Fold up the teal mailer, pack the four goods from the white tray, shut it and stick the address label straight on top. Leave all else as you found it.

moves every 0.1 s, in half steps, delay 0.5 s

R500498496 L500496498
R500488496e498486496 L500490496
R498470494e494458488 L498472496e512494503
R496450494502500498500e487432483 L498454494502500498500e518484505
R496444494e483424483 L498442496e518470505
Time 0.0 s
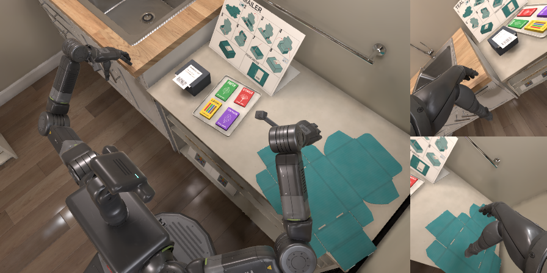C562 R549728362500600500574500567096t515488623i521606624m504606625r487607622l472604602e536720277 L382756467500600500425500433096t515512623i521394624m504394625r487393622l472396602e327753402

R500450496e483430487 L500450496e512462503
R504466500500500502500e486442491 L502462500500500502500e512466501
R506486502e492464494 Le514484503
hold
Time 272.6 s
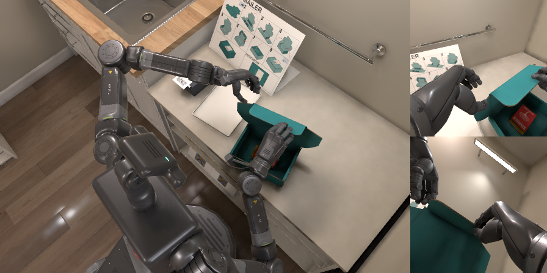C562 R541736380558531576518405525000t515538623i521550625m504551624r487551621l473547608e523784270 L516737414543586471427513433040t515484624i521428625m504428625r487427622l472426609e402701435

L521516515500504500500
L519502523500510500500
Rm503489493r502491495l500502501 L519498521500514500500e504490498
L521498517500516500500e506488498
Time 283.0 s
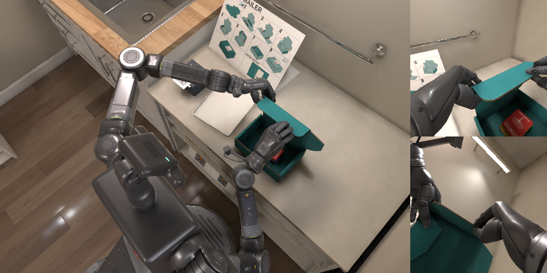C562 R543737382570528566520404519000t515538623i521550625m505551623r487551621l473548609e513789278 L535749412548580465418527450000t516465622i523447623m504453626r487452622l472451609e416712436

Ri499501500m500501500l500501500
Rt500499499i500502500m500502499r500502500l500502500 Lt497473488i497515492m502519487
Rt501499499i501506501m500502499r500503500l500503500
Rt501498500i501506501m500503500r500504500l499504500
Rt501492500i500516499m500510501r500508500l499512501
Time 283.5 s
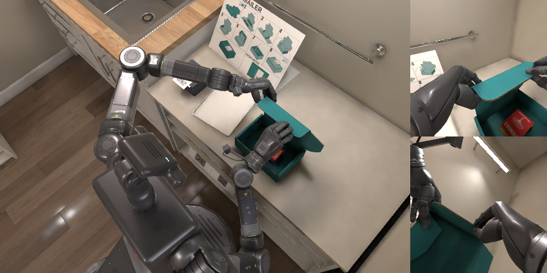C562 R543737382571528565520404519000t515538624i522551626m506551624r487551621l473547609e513789279 L536749412548580464417528451000t516465622i523447623m504453626r487453622l472451609e416711436

Rt500487501i500522498m499515502r500513500l500516501
Rt500484501i500522497m499515501r500517500l500521501 Lt496474488
Rt500483501i500518500m499516501r501518500l501518501
Rt500486500i500512501m499517500r501513501l499518500
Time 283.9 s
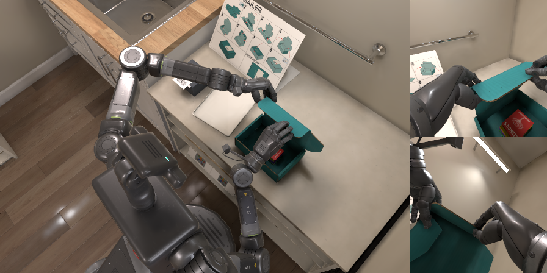C562 R542737382571528565520404519002t515535623i521551626m506553623r487553621l473549609e513789279 L536749412548580464417528452000t516465622i522447623m504453626r487453622l472451609e416711436

Rt500492500r500511500l500512499
Rr500507500l500507499
Rl501503499
hold
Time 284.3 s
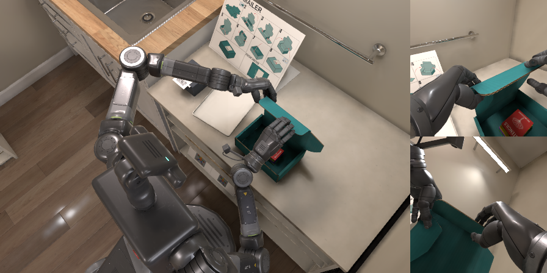C562 R542737382571528565520404519038t515520624i521575624m505570625r487570621l472571610e513789279 L536749412548580464417528452000t515465622i521447623m504453626r487453622l472451609e416711436

Lt495474488i498516492m502520486
hold
hold
R487492487 Li494512493m502518487
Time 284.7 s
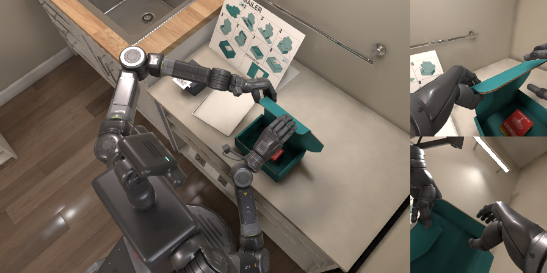C562 R542737382571528565520404519060t515509625i521584625m504584625r487583622l472586610e513789279 L536749412548580464417528452000t515465622i521447623m504453626r487453622l472451609e416711436

R467484467
R467464465494496508500e508496504
R483440481481488521500e546470540
R508424500471480531500e591432566 Li497513493m502519486
